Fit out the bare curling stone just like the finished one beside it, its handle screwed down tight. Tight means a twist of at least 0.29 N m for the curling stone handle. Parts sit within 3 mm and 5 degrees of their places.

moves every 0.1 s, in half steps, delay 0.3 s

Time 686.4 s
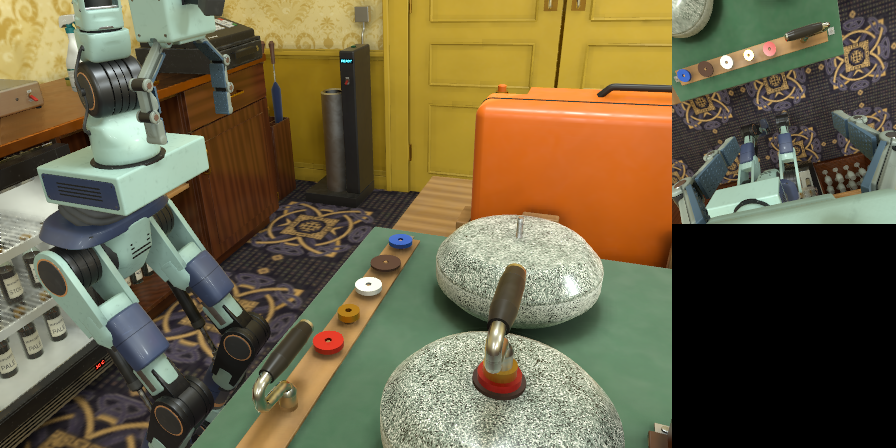C525 R448549446501600500458500409138e400462517

hold
B504500500
B515500500
B530500501
B543500502
B552500502
B558501501
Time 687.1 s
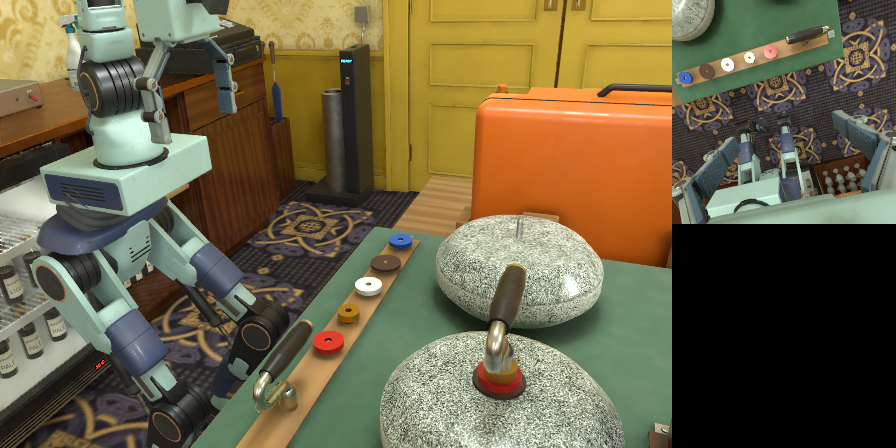C525 R451549445501600500458500409138e402462516

B560501501
B558500502
B549500502
B540500501
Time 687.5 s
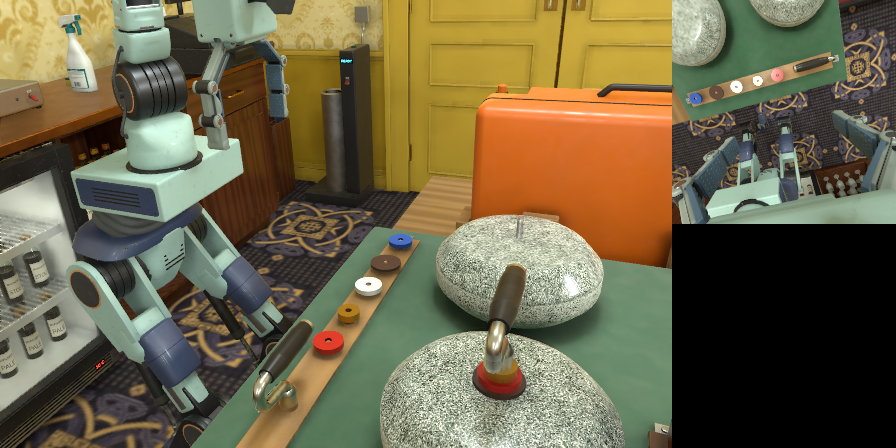C525 R473549435501600500458500409138e421462507

B526500500
B511500500
hold
hold
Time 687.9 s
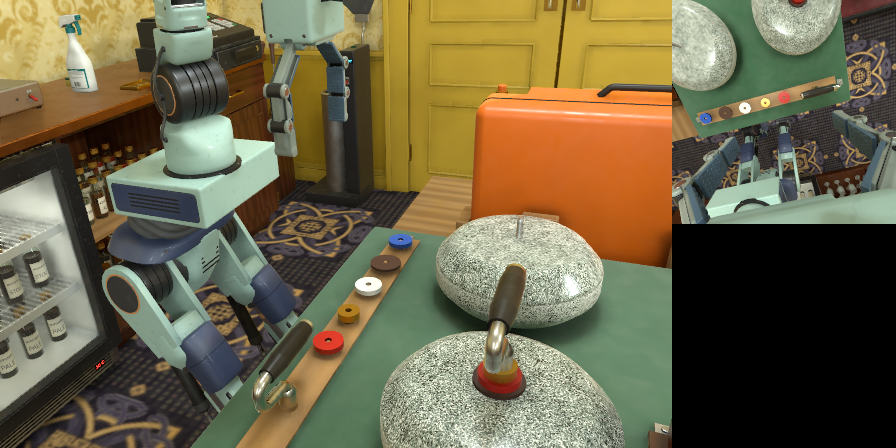C525 R492550427500600500458500409138e442462498

hold
hold
hold
R504510513500498500460
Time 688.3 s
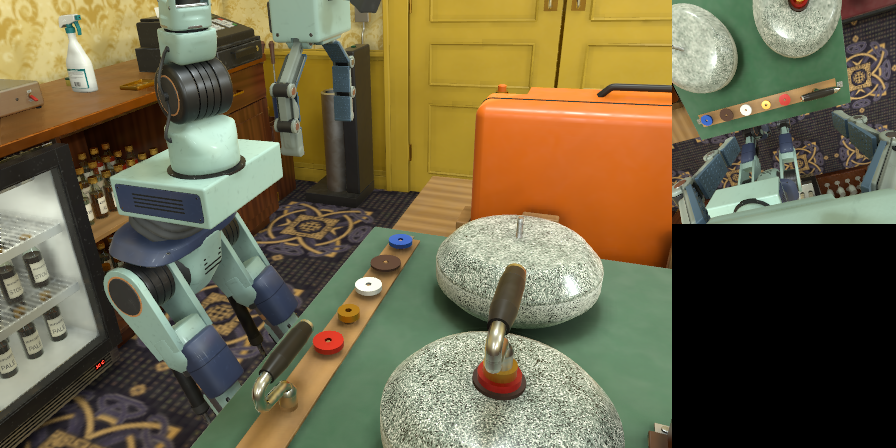C525 R493549427501600500458500409138e444462497

R511522528500494502460
R520536548500492502460
R526548563500488500460
R528558574500486498460
R532560578502486498470
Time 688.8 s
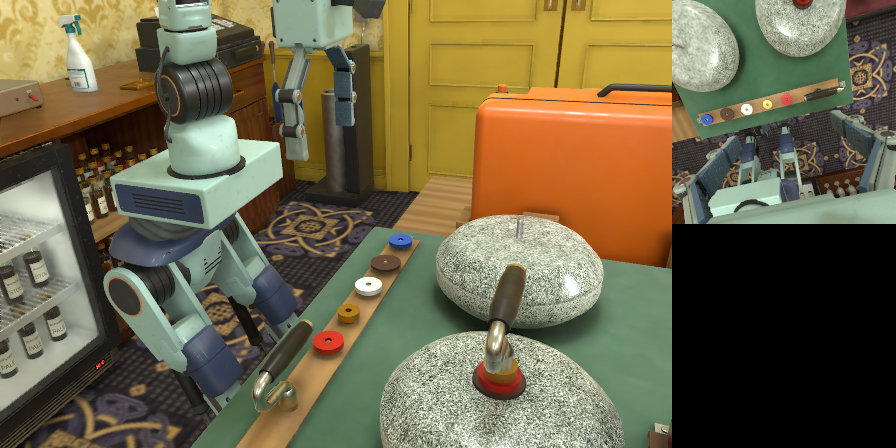C525 R494552430500600500460500408129e444461498

R532562578502486500500
R532562578500486500500
R531560580500486500500
R532560578500486500500
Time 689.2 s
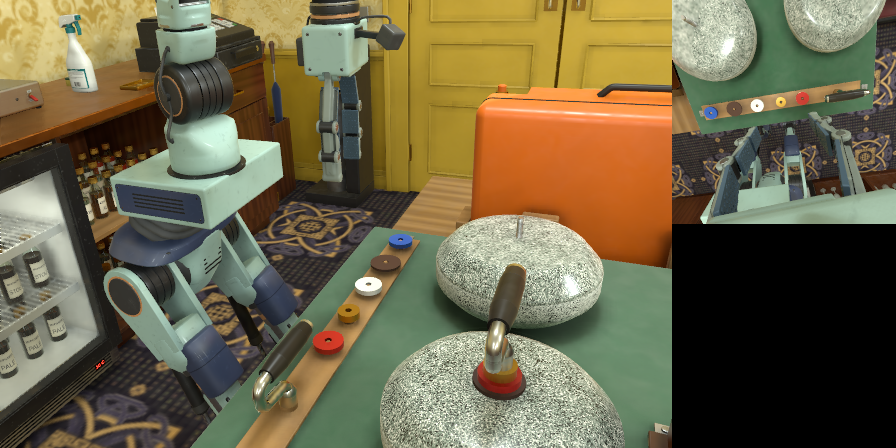C525 R501564445500600500469500405073e443461501

R532562578502486498500
R532564578502484498500
R530566576500484498500
R527570569500486498500
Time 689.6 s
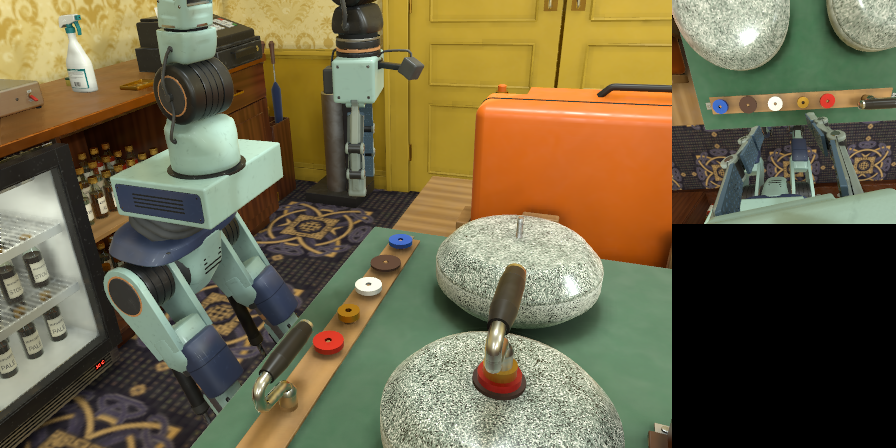C525 R508578462499600499480499402072e446461502

R522578561502488500500
R520586552502488500500
R514590537
R508588524
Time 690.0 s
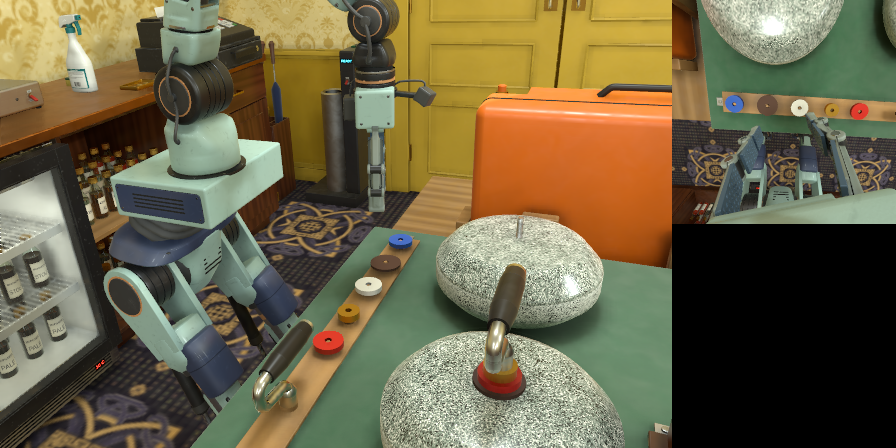C525 R515592478500600499491499400072e455463500

R504568511
R501546504
R500520500
hold
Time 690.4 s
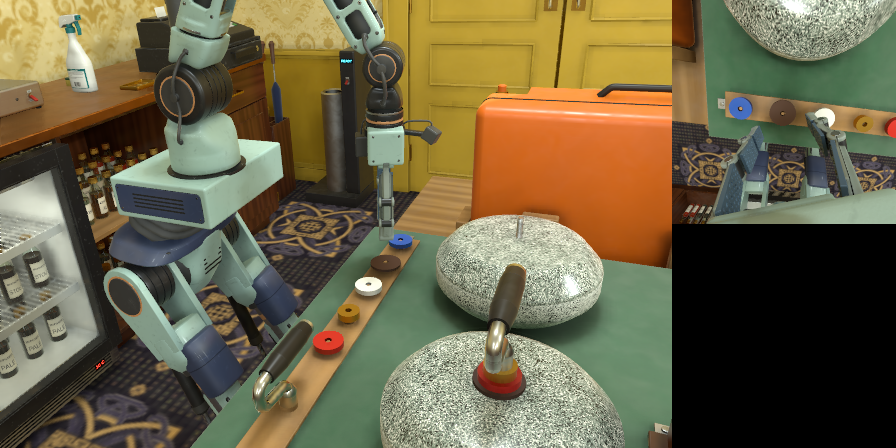C525 R518612486499600500496500400072e471469496

hold
hold
R498512500
R498524500
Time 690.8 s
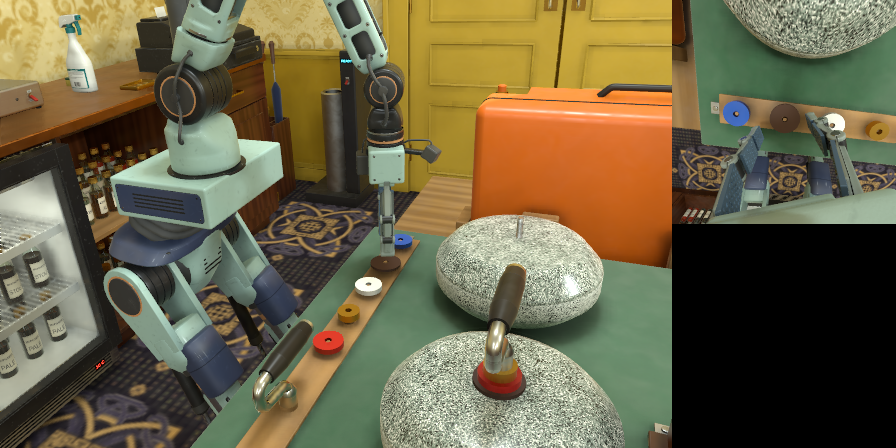C525 R518618487500600500496500400072e477472494

R500532500
R500534498
R498532500
R500526500
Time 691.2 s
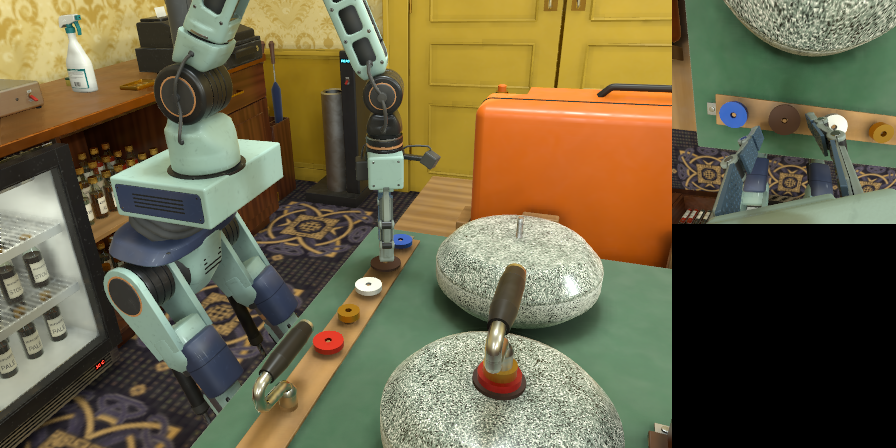C525 R518621487500600500496500400072e479473494

R500514500
hold
hold
R500500500500500498468
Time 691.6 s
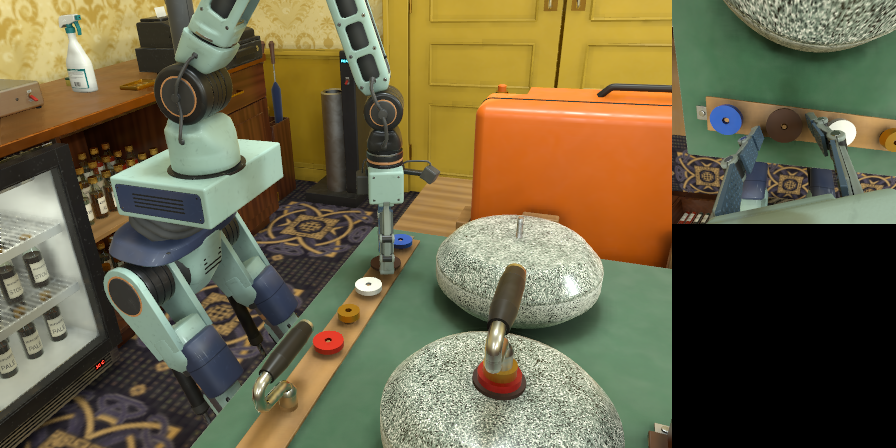C525 R518628487500600500496500400072e485477492

R500500500
hold
hold
hold
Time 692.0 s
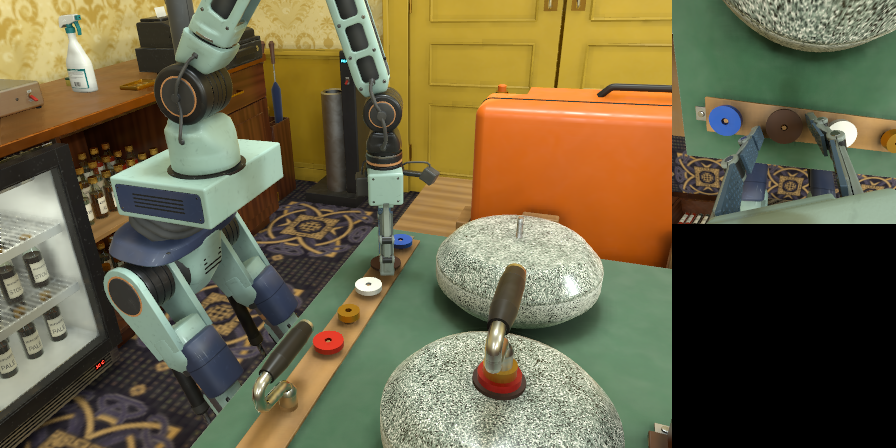C525 R518628487500600500496500400068e485477492

hold
hold
hold
R500484500
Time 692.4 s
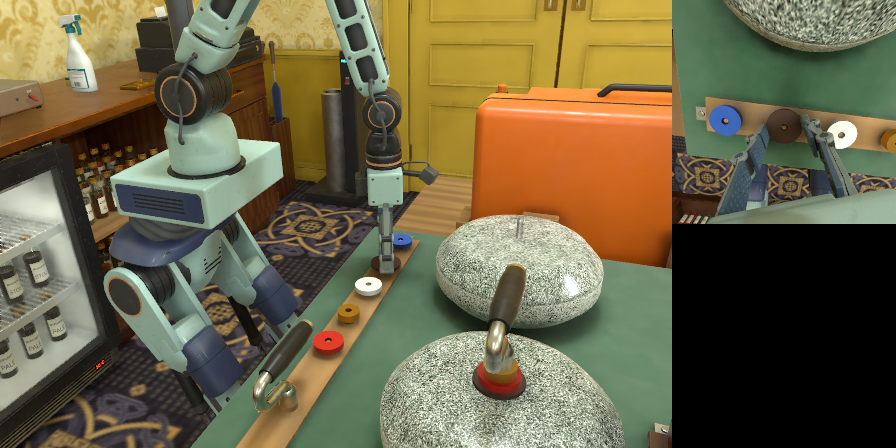C525 R518628487501600500496500400053e485477492

R500466500
R500442500
R502422498
R507406497
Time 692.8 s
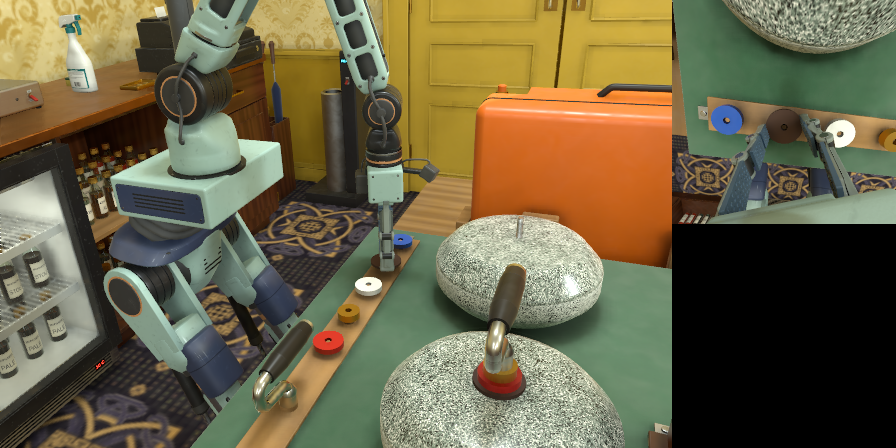C525 R518625487501600500496500400052e484477492

R513404492500500502500
R531410485
R546418477
R564432468
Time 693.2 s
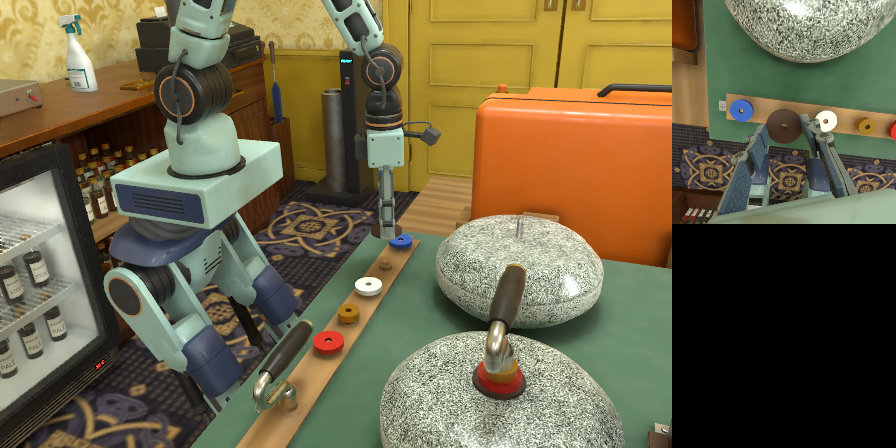C525 R519608486501600500496500400052e470468496

R578452460
R588472456
R591488454
R591498454
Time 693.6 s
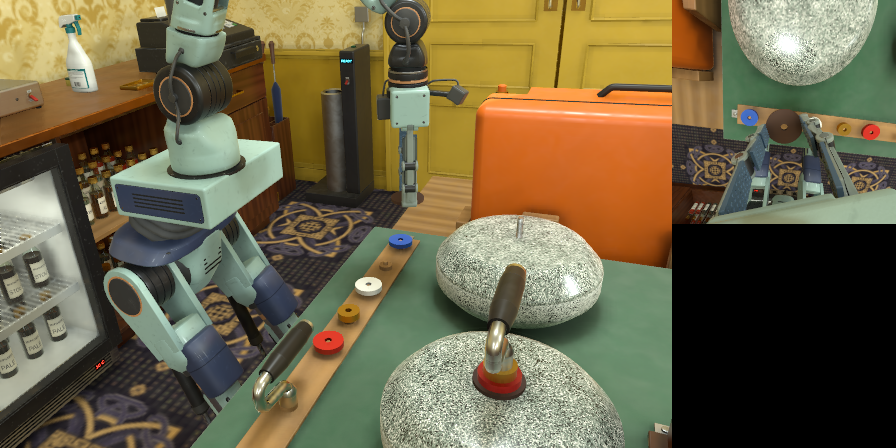C525 R530591481500600500496500400052e464466498

R593500453
R591502454
R588502456
R577506462
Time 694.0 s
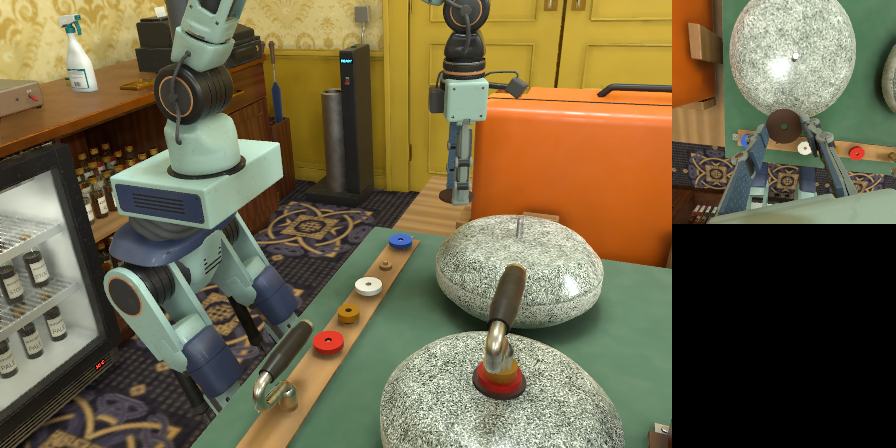C525 R550588470499600501496501400052e476473491

R558510471
R533516483
R515520492
R505514497
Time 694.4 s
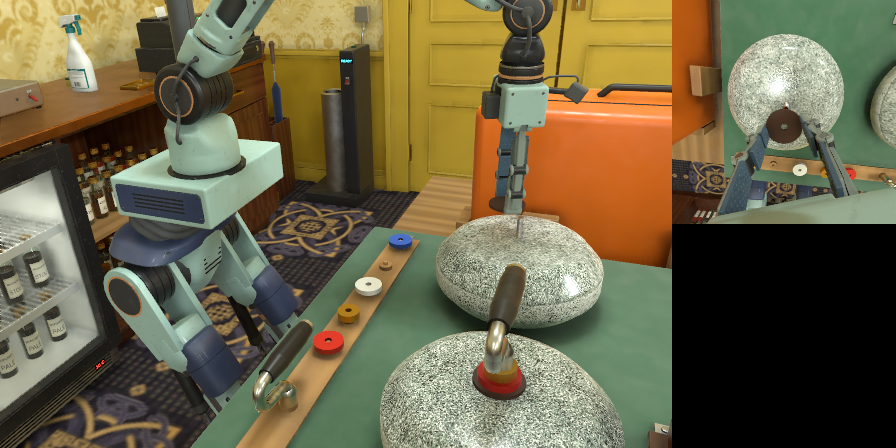C525 R567589461499600501496501400052e490484485

hold
R500500500
hold
hold
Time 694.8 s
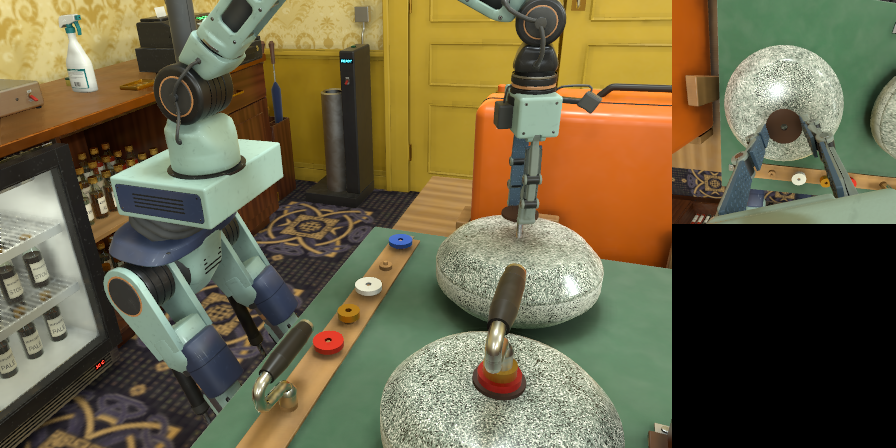C525 R571592459500600500496500400052e494488483

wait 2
R502502500
R504506499
R502510500
R500510500
R500510500
R500510500
R500512500
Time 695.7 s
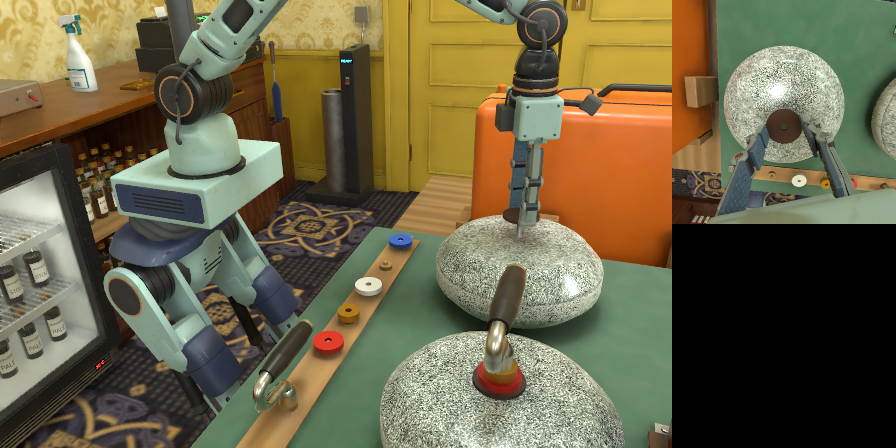C525 R571593459500600500496500400052e495489483

R500512500
R500512500
R500510500
R500510500
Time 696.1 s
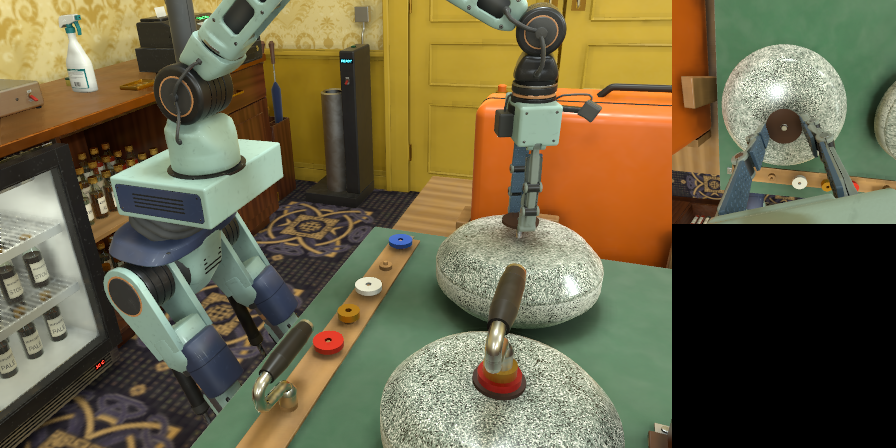C525 R571595459500600500496500400052e496489483

R500512500
R500512500
R500510500
R500510500
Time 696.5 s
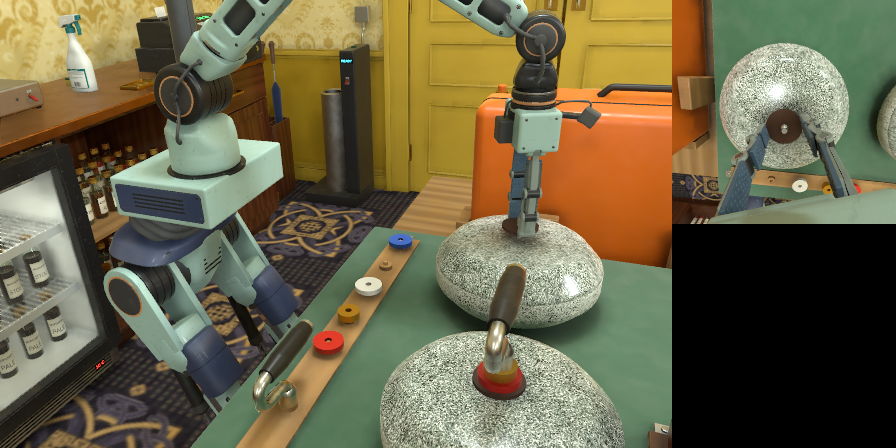C525 R571598459500600500496500400052e496490483

R498512500
R498512500
R500508500500500500519
hold
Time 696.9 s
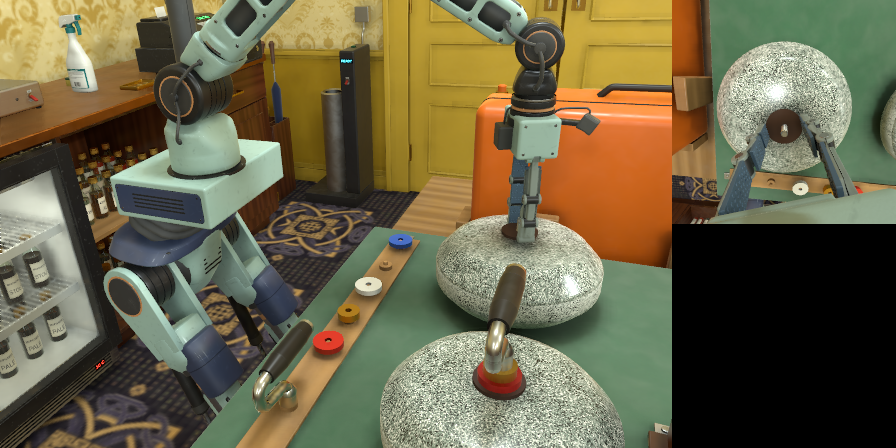C525 R571600459500600500496500400052e497491482

hold
hold
hold
hold
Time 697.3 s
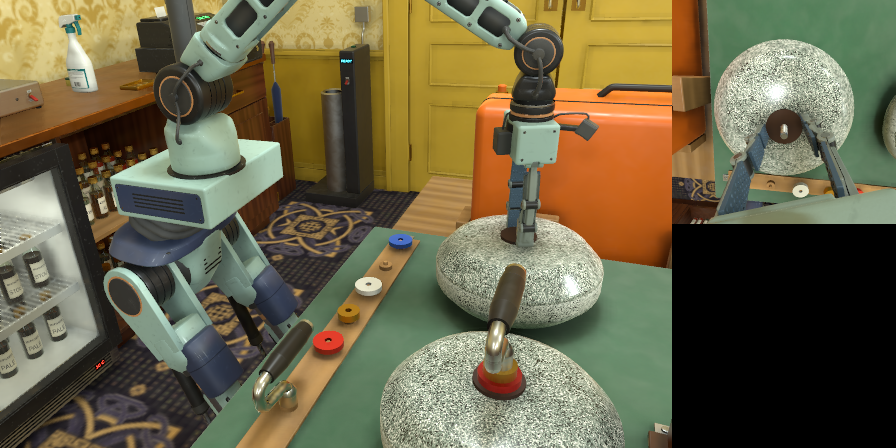C525 R571602459500600500496500400059e498492482

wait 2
R498486500500496500500
R492470497500490500500
R472458487500482500500
R449456479500476500490
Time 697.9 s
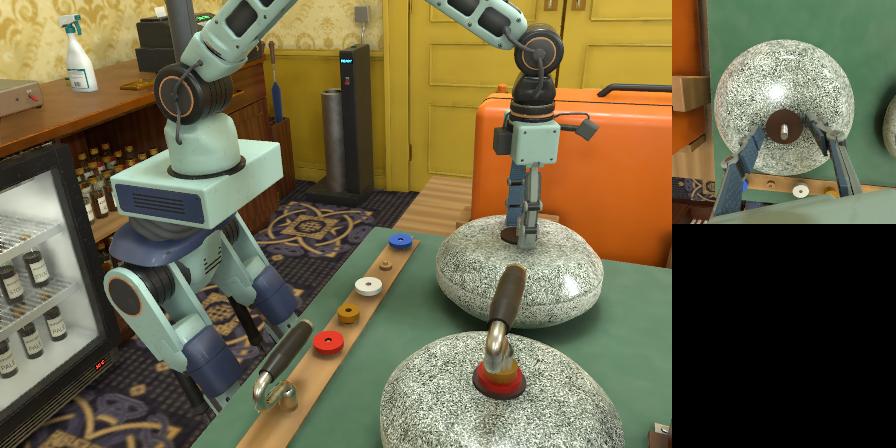C525 R571602459500600500496500400072e498492482

R428474470500476500500
R413496465500476500500
R407508462502476500500
R409506462502476500500
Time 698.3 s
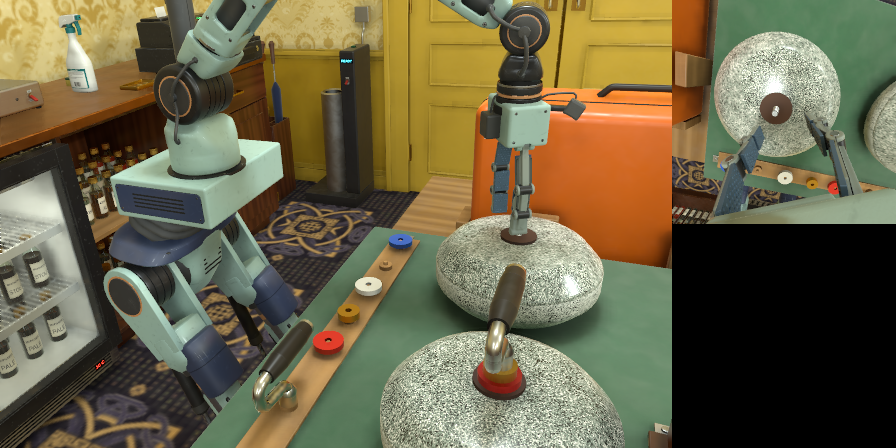C525 R563593456501600500511500401067e491485482

R407508462500476502500
R407508462500478502500
R405508462500476502500
R407508462500476500500
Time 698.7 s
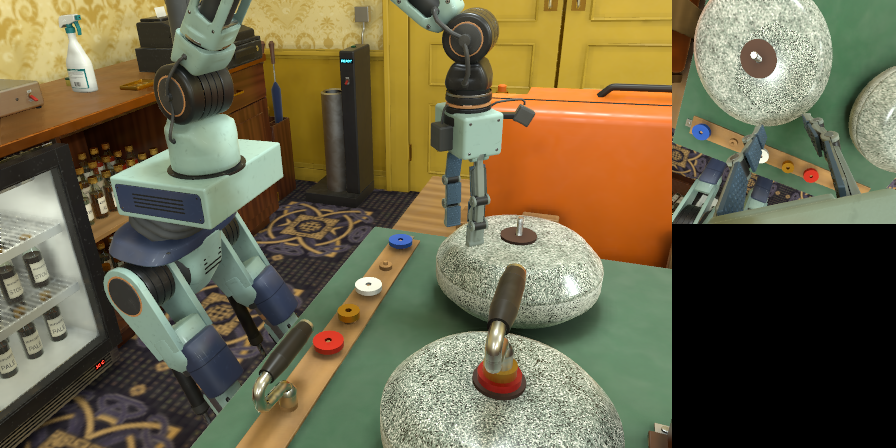C525 R543594448501600500529500404062e478477479

R407508462500476500500
R407508460500476502500
R409510462500476502500
R411514463500476502500
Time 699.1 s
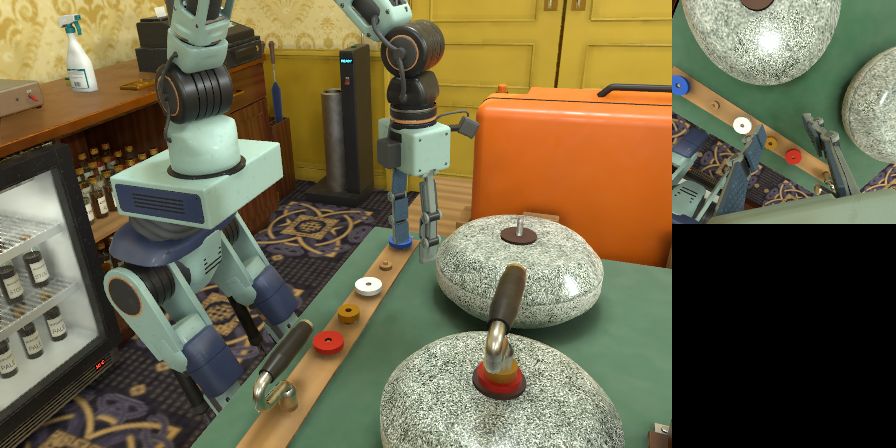C525 R522596440501600500546499411062e467472477

R415530465500476502500
R424548469500478500500
R445566479500486500500
R466570486
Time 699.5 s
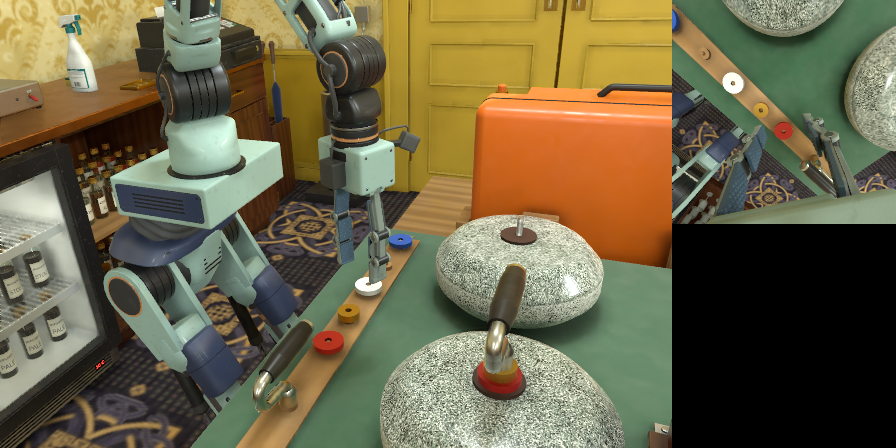C525 R502599432501600500561499421062e457470476

R483560493500498502500
R492542499500500502500
R500518500
R500506500
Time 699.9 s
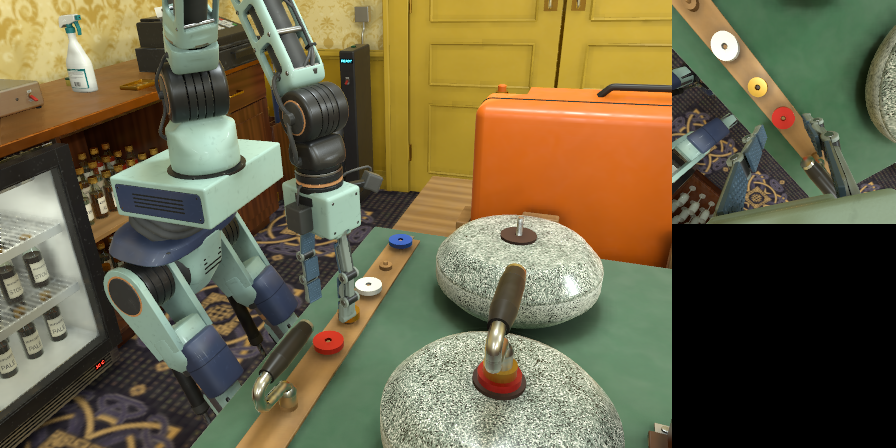C525 R491614428501600500568500427062e456473468

hold
hold
R500512502
R498524502
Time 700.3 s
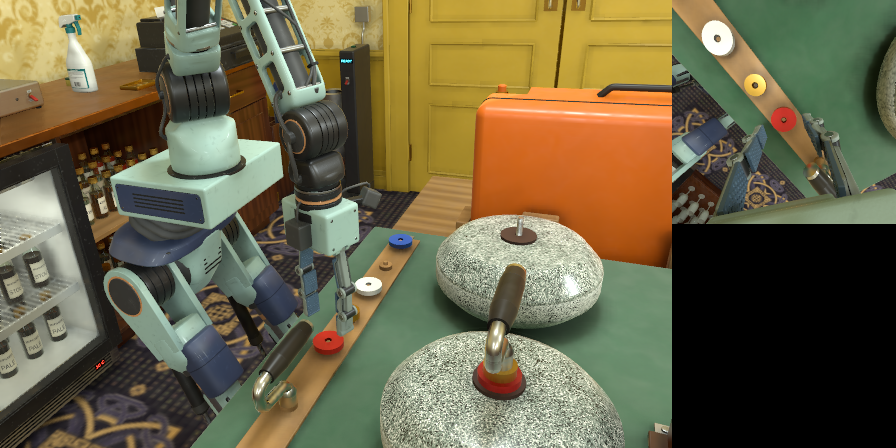C525 R491617428500600500568500427062e458476464

R498532500
R498536500
R500532500
R500524500
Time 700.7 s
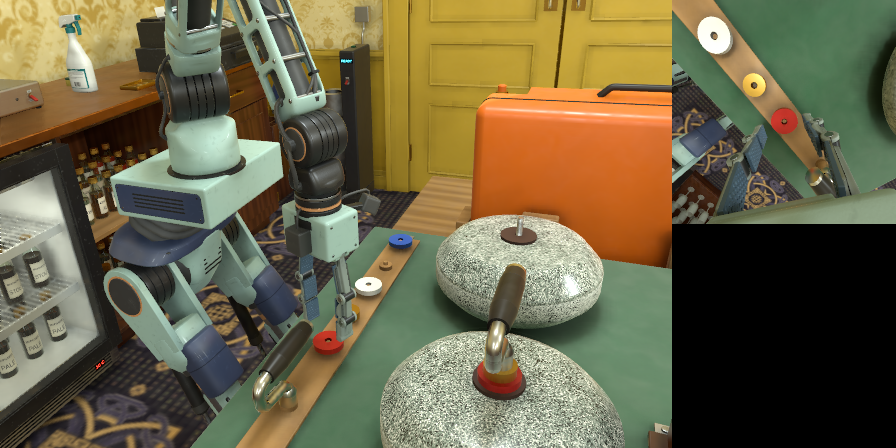C525 R490621428500600500568500427062e459477463

R500512500
R500504500
hold
R500500500500500500468
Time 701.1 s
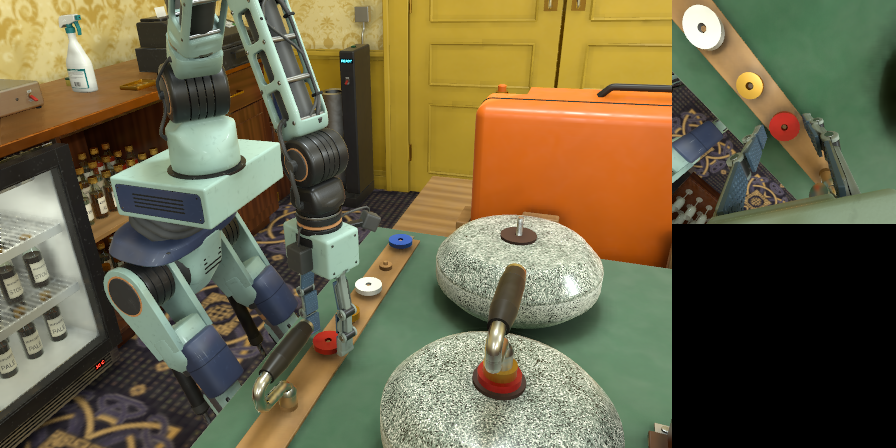C525 R490627428500600500568500427062e462481458

R500500500
hold
hold
hold
hold
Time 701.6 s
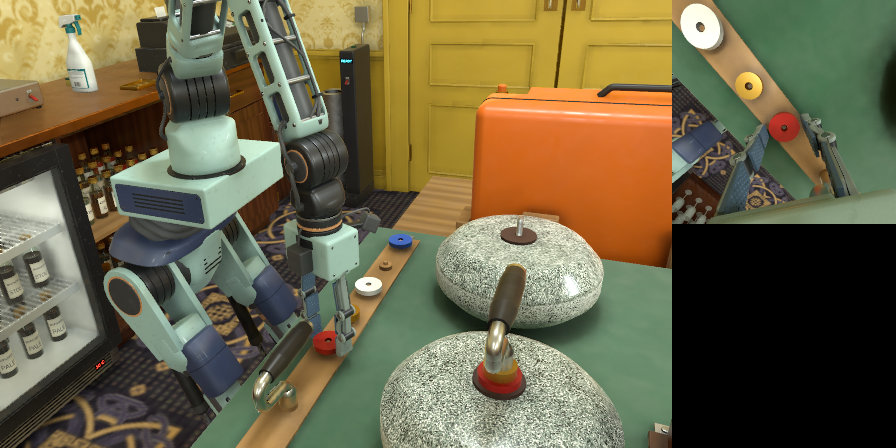C525 R490627428500600500568500427050e462481458

hold
hold
R500484500
R500464500
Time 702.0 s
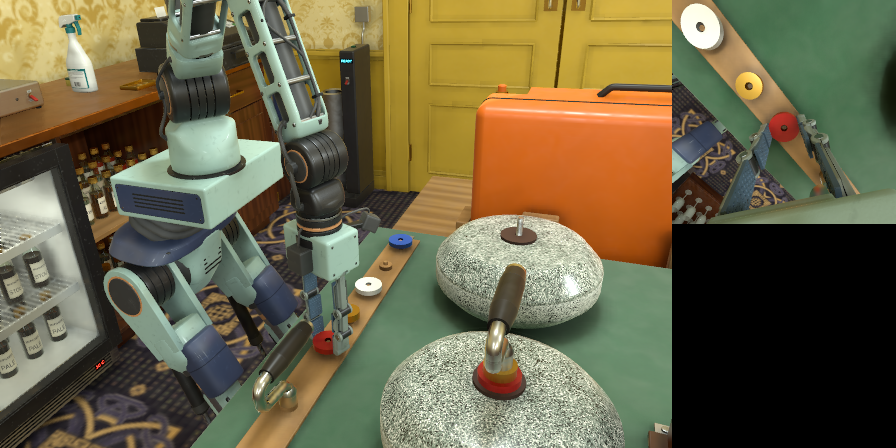C525 R490627428500600500568500427043e462481458

R500436500
R502416500
R508404501
R519398505
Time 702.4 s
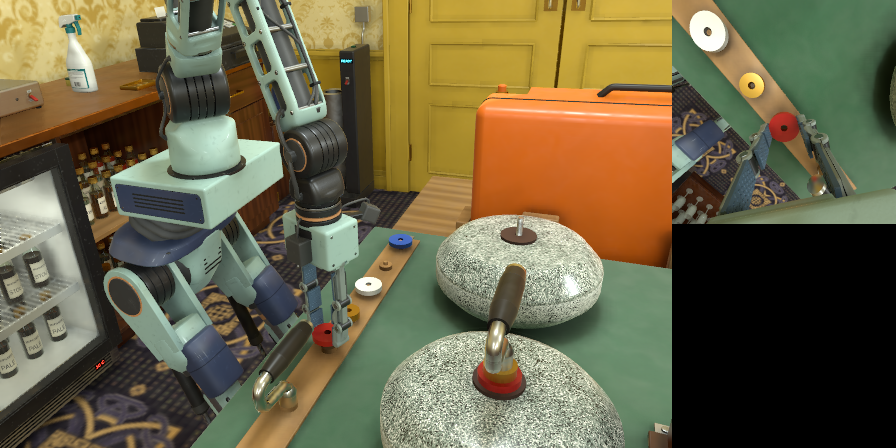C525 R490622428500600500568500427043e460479460

R536406514
R555416521
R574436529
R587456535
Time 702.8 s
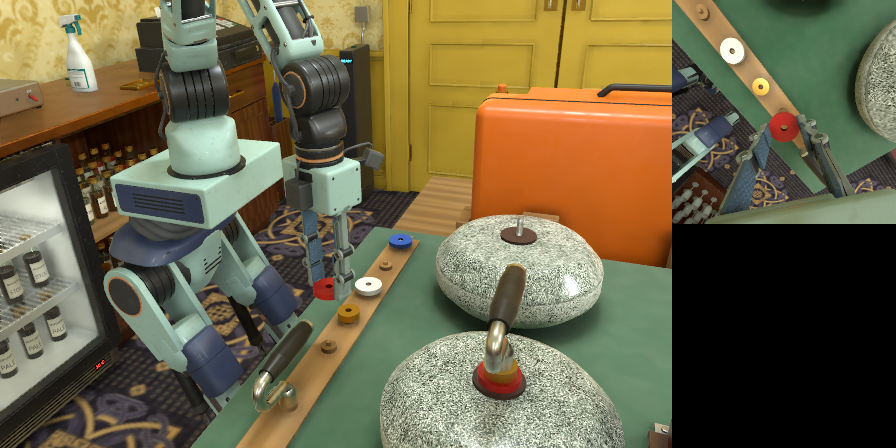C525 R493601429500600500568499427043e453470473

R593478538
R597490539
R601498541
R597502540
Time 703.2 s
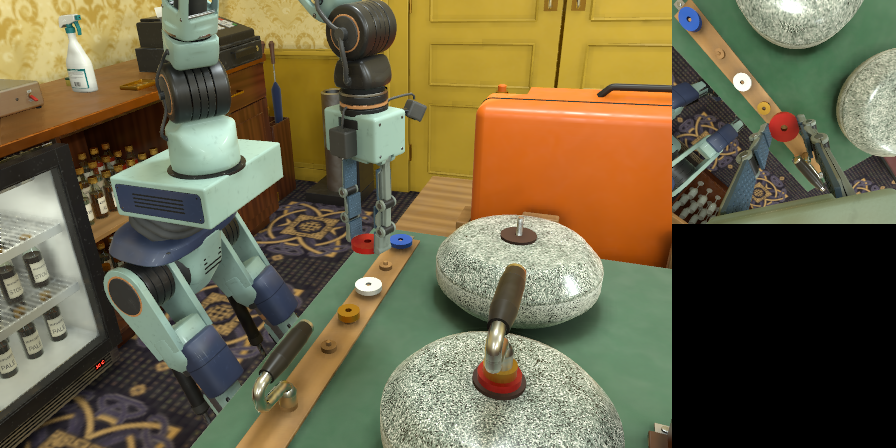C525 R510588435500600500568500427043e454467480

R599502541
R601500541
R599500541
R599500539
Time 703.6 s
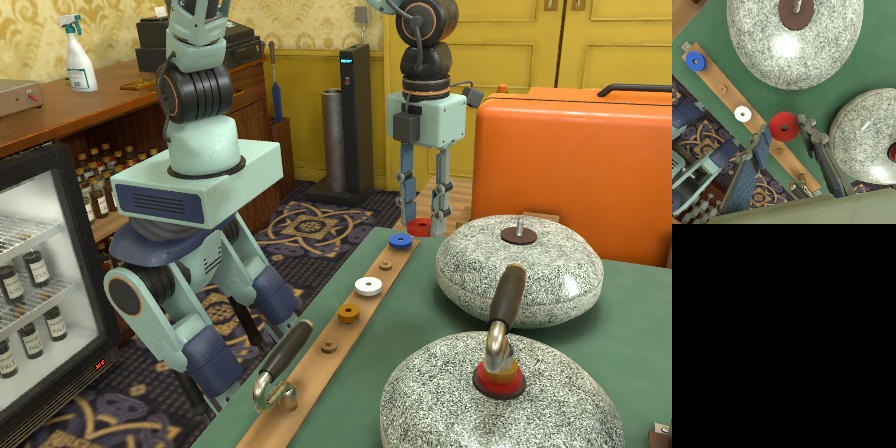C525 R531587444499600500568501427043e464471478

R597502539
R595502540
R582504534
R566508527
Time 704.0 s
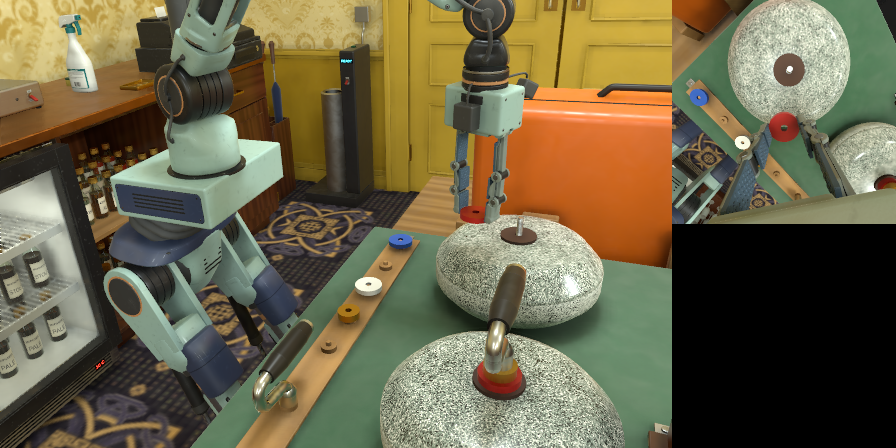C525 R553587452500600500568501427043e478478477

R542516515
R517522507
R504514501
R500504500
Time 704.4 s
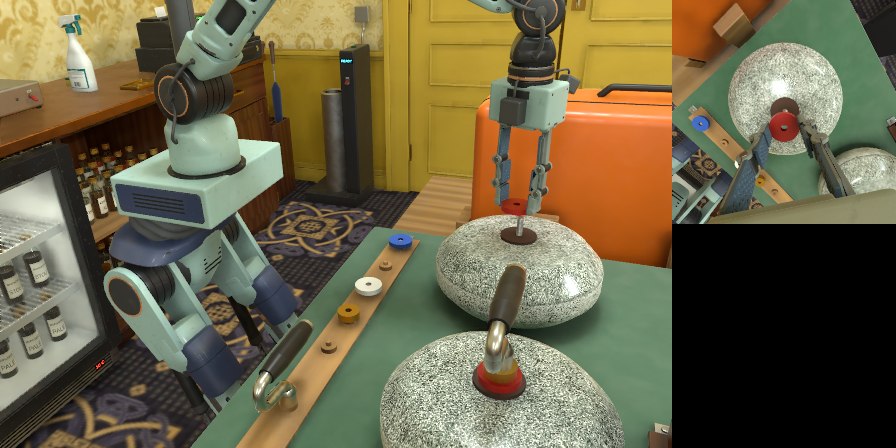C525 R570589459500600500568501427043e490487477

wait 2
R500500500
R500502500
R500506500
R498510500
R498512500
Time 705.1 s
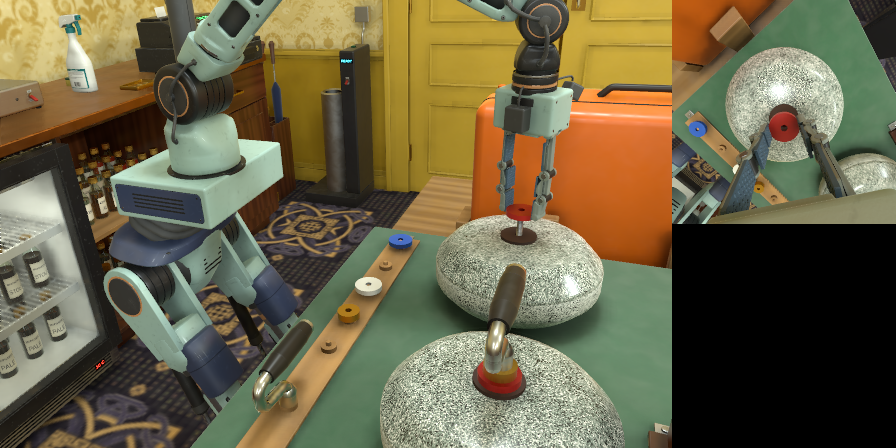C525 R571591459500600500568500427043e492489477

R500512500
R500510500
R500510500
R500512500
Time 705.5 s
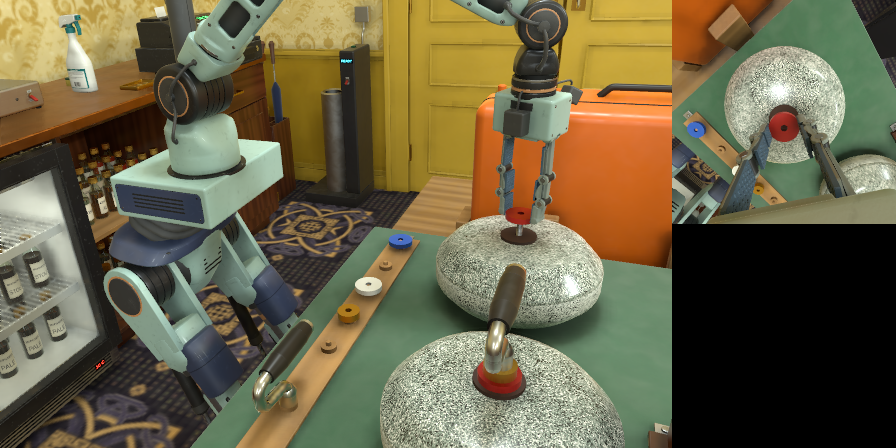C525 R571593459500600500568500427043e493489477

R500512500
R500510500
R500510500
R500512500
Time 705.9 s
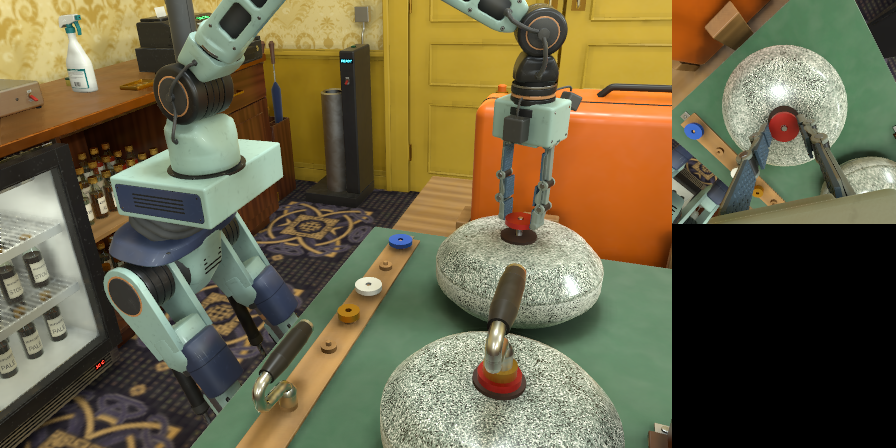C525 R571595459500600500568500427043e493490477

R500512500
R498510500
R498510500
R500508500500500500519
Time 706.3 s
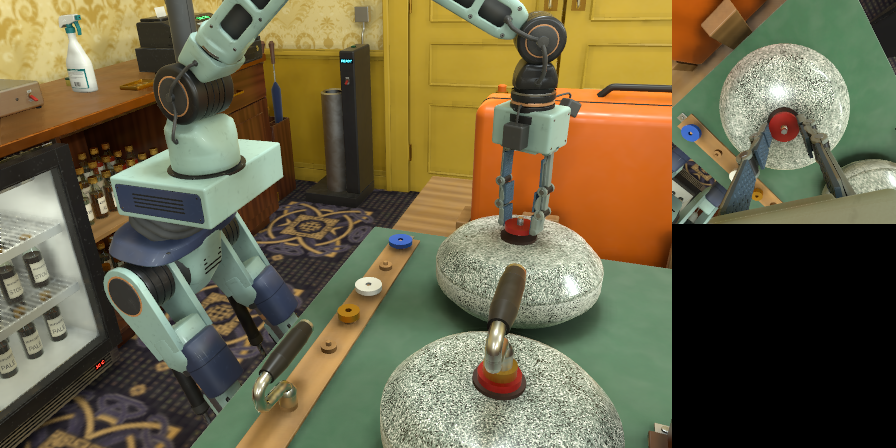C525 R571598459500600500568500427043e494491476

hold
hold
R500500500
hold
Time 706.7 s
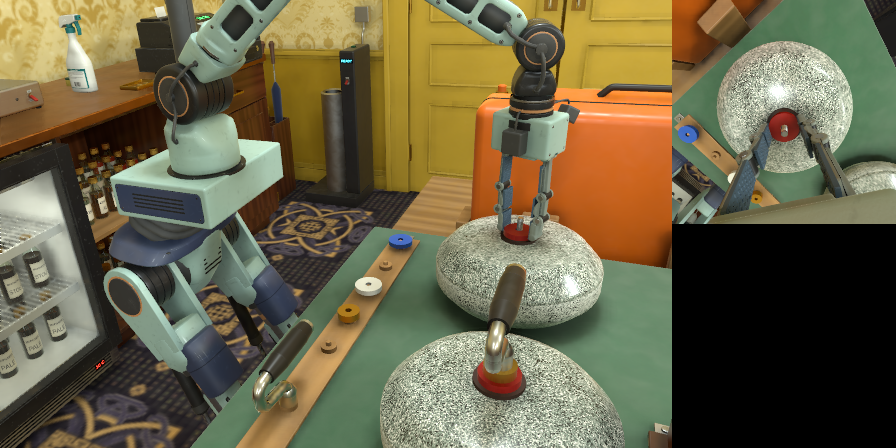C525 R571600459500600500568500427047e495492476

hold
R498486500
R492470499
R471458493
R447458489500500500489
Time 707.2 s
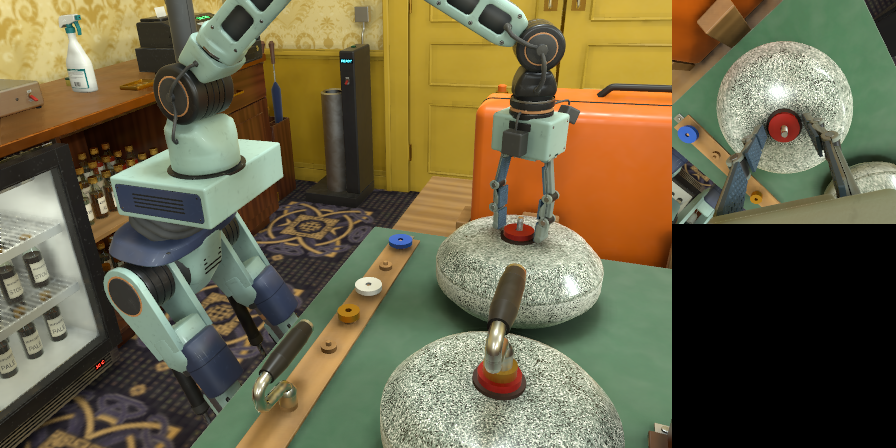C525 R571600459500600500568500427062e495492476

R423474485
R408496481
R402508480
R404510480
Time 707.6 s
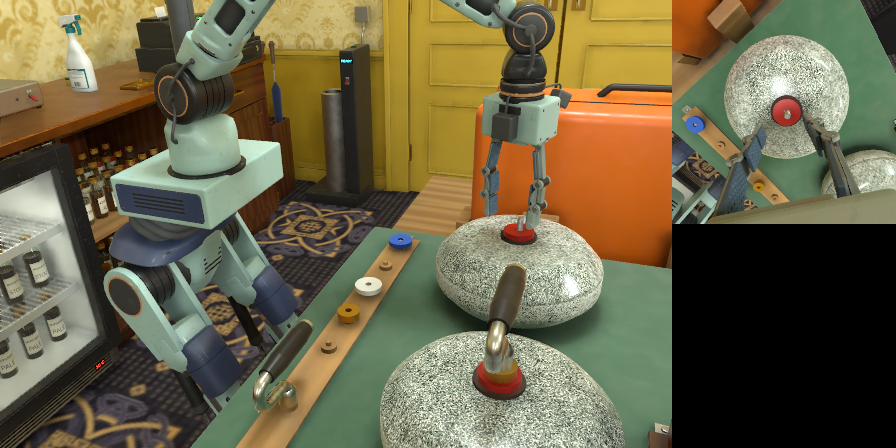C525 R565593458501600500568500427061e488485477

R404508482
R402508482
R402508480
R404510480
